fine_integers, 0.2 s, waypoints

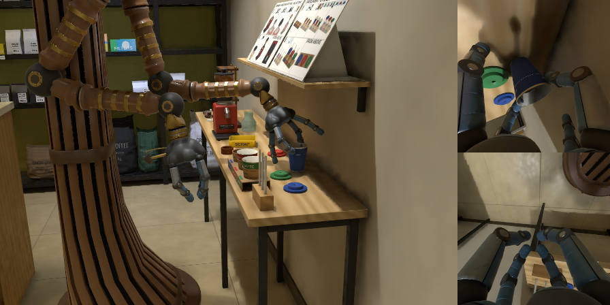R 257 -400 69, 20 -19 -96, 71 71 1, 25, tips 0 -22 179, 23 0 179, 0 23 179, -23 0 179. L 694 -62 104, 44 -40 -80, 67 74 0, 71, tips 0 44 176, 119 0 176, 0 -47 178, -119 0 176. Base. Camera 149 -1730 578, 16 95 -27, 99 -17 -2
25695,-39979,6923,11013,26557,-1370,2545,0,-2244,17904,2265,-23,17898,-10,2261,17870,-2287,18,17895,69407,-6214,10420,9121,23563,-3035,7052,0,4353,17637,11882,5,17551,37,-4659,17811,-11893,-18,17562,0,0,0

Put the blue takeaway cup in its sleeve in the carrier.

25718,-39985,6912,11010,26555,-1384,2573,0,-2240,17894,2367,-23,17901,-10,2354,17904,-2278,18,17897,67237,-5436,11850,7298,24013,-2470,5533,0,2813,17023,11557,5,17740,-59,-2079,16903,-11549,-17,17747,5,-4,1
